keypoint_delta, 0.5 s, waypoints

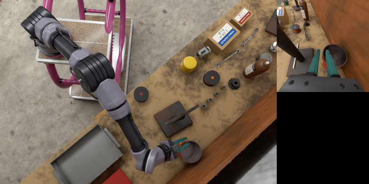R 219 1074 -30, 74 62 26, 33 0 -94, 19. Camera 1238, 1 98 18, 100 -1 0

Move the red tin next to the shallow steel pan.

R518533497494500509498500510
